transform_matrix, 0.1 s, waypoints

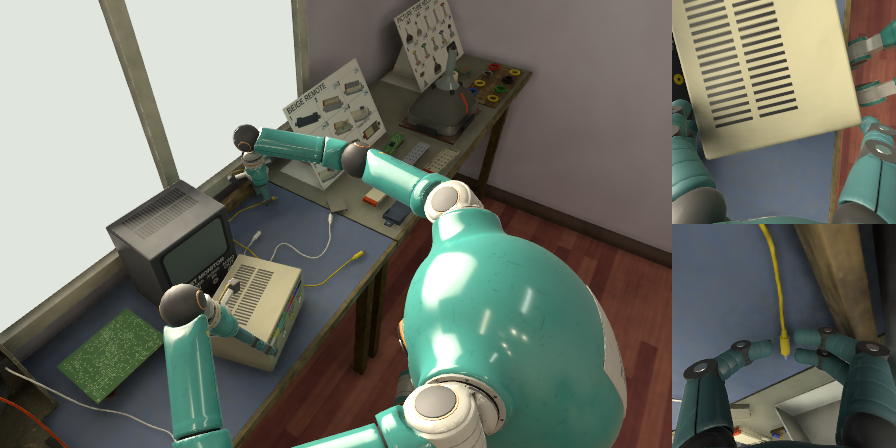R 624 -453 23, -5 -13 -99, 61 -79 7, 19, tips 0 -19 129, 12 18 130, -12 18 130. L 510 47 109, -12 -41 -90, -93 37 -5, 126, tips 0 90 136, 12 -98 132, -12 -98 132. Base. Camera 194 535 967, 15 -69 -71, -98 -21 0
right matrix: 0.789 0.612 -0.054 0.624 0.602 -0.788 -0.131 -0.453 -0.123 0.070 -0.990 0.023; gripper: 0.019; thumb: 0.000 -0.019 0.129; index: 0.012 0.018 0.130; middle: -0.012 0.018 0.130
left matrix: -0.351 -0.929 -0.119 0.510 -0.834 0.368 -0.411 0.047 0.426 -0.045 -0.904 0.109; gripper: 0.126; thumb: 0.000 0.090 0.136; index: 0.012 -0.098 0.132; middle: -0.012 -0.098 0.132
base: 0.000 0.000 0.000

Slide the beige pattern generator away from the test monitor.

right matrix: 0.789 0.612 -0.051 0.624 0.602 -0.787 -0.132 -0.453 -0.121 0.074 -0.990 0.024; gripper: 0.020; thumb: 0.000 -0.020 0.130; index: 0.012 0.017 0.130; middle: -0.012 0.017 0.130
left matrix: -0.358 -0.926 -0.123 0.512 -0.831 0.376 -0.409 0.037 0.425 -0.044 -0.904 0.129; thumb: 0.000 0.080 0.143; index: 0.012 -0.100 0.131; middle: -0.012 -0.100 0.131
